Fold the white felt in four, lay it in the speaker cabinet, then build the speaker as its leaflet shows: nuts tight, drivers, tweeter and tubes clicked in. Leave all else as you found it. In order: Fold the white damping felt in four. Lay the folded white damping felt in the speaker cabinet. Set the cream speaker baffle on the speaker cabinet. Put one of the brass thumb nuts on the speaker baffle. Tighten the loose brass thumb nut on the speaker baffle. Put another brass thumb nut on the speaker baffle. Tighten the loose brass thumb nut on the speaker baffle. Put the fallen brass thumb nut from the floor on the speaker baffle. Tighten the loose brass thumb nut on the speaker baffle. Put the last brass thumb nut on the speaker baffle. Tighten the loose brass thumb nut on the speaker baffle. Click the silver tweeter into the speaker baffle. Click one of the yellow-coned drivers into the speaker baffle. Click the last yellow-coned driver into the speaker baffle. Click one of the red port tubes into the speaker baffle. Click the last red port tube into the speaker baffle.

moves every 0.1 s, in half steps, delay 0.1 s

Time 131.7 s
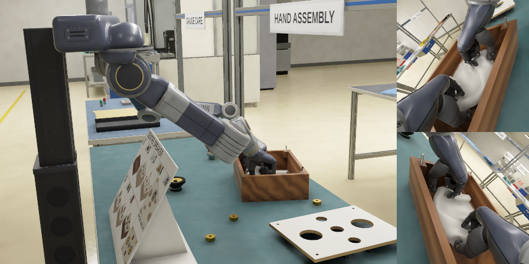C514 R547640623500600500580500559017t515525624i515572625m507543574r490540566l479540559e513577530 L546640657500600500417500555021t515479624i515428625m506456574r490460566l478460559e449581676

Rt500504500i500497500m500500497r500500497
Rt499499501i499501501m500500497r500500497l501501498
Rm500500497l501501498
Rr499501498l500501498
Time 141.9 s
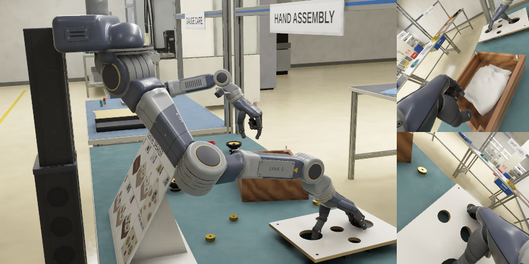C514 R585644531500600500591500542096t515478618i521618617m504612622r488613618l472605602e495578480 L543607659500600500410500543021t515479624i515428625m507456574r490460566l478460559e445571685

Rt500504502l500497502
Rt500504502m500495502r500496502l500498501
Rt500505503m500495501r500501499
Rt500504503m500495500l500496502
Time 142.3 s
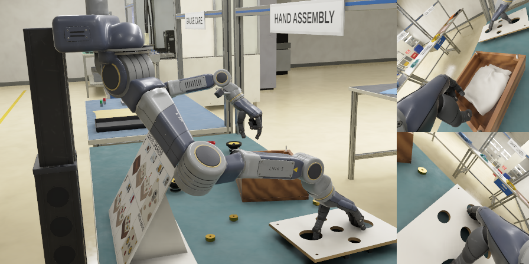C514 R585644531501600500591500542096t515482620i521617618m504606625r488609620l472602603e495578480 L543607659500600500410500543021t515479624i515428625m507456574r490460566l478460559e445571685

Rt500505503m500496500l500495503
Rt501502501m500496500l500495503
Rt501503501m499500500r500502500l500498501
Rt500516504i500493503m500496500r499500500l500503498
Rt500531506i500487505m500492501r500497501
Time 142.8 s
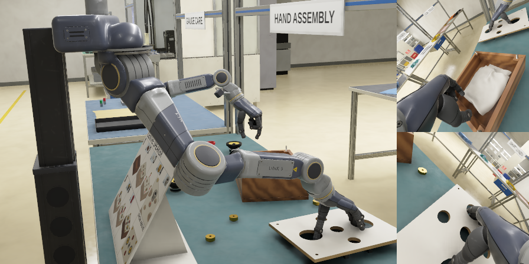C514 R585643531501600500591499542096t515484622i521617617m504602625r488611619l472599605e495578480 L543607659500600500410500543021t515479624i515428625m507456574r490460566l478460559e445571685

Rt500541505i500482506m501488501r500494502
Rl499501500
Rt499536503i502487504m500486500l498500500
Rt499535503m500485500r499493502
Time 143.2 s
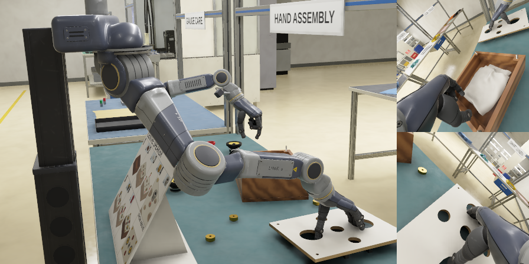C514 R585643531500600500591500542096t516491624i519612620m505603625r488612619l473601604e495578480 L543607659500600500410500543021t515479624i515428625m507456574r490460566l478460559e446571685

Rr499492502l499498501
Ri503489504
hold
Rt499535503r498494502
hold
hold
Rt498534503i504489503r498493502
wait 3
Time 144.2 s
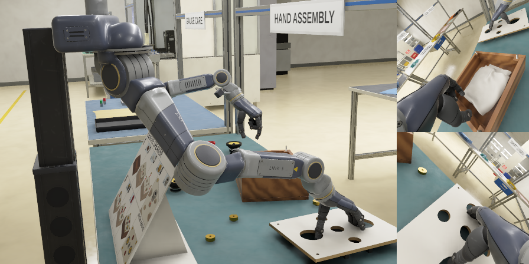C514 R585643531500600500591500542096t515490624i519611619m505602625r488612619l472601604e495578480 L543607659500600500410500543021t515479624i515428625m507456574r490460566l478460559e446571685

R498494501t497534503i505490504m499485501l500498501
R498476501
R500456500502502499500
R500444500502504499500
R496432505500510500500e511478488
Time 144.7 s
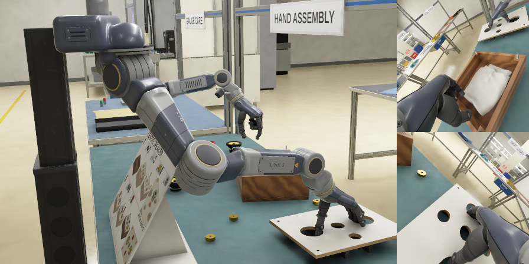C514 R585639531500600500591500542096t515490624i519612619m504603625r488612619l472601604e495577479 L543607659500600500410500543021t515479624i515428625m506456574r490460566l478460559e445571685

R496418512499516498500t497533503i506490503r497493503l500497501e517474489
R497410521499520498500e522474497
R498408533500522500500e529474507
R495414539500522500500r496490503l500499501e536472514
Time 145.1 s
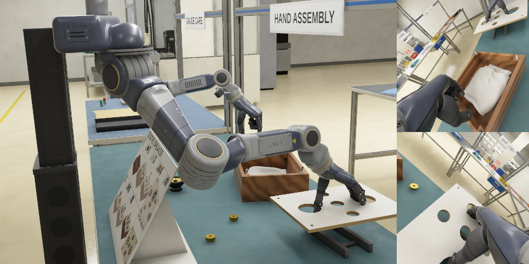C514 R585623534500600500595500531096t514490624i520612619m504603625r488612619l472600604e497573477 L543607659500600500410500543021t515479624i515428625m507456574r490460566l478460559e445572685

R494424541500520500500e538474518
R495436535500514500500e534476518
R496450527500508500500e527478515
R496468515
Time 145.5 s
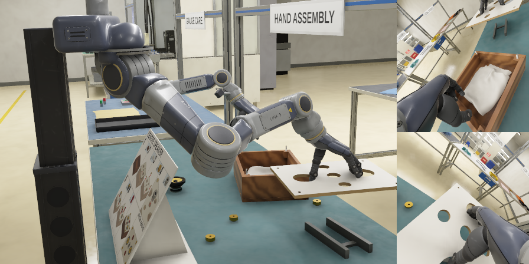C514 R584607542500600500599500517096t514490624i520612619m504603625r488612619l472600605e504568480 L543607659500600500410500543021t515479624i515428625m507456574r490460566l478460559e445571685

hold
Rt497532503i507491503m499484500
hold
hold
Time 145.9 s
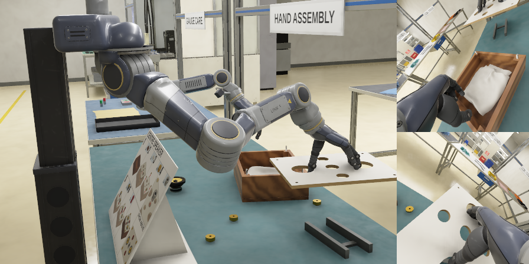C514 R584604544500600500599500516096t514490624i520612619m504603625r488612619l472600605e506566481 L543607659500600500410500543021t515479624i515428625m506456574r490460566l478460559e445571685

B499501503
B498503514
B496507528
B493511542
Rt498532503r495489503l499499501 B491514554
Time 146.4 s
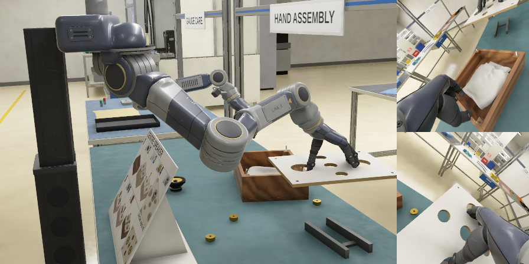C514 R584604551500600500598500520096t514490624i520612619m504603625r488612619l472600605e508566485 L538607664500600501408499539021t515479624i515428625m507456574r490460566l478460559e439571687

B489515564
B488516569
B488517571
B488517570
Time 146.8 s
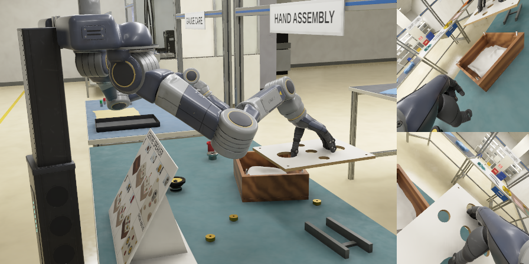C514 R578604587500600500593500538096t514490623i520612619m504602625r488612619l472599605e516566508 L511607690500600500402500522021t515479624i515428625m507456574r490460566l478460559e411571693

R499496498 B488516567
Rt499531504i508492504m499484501 B490514559
B492512549
B494509536
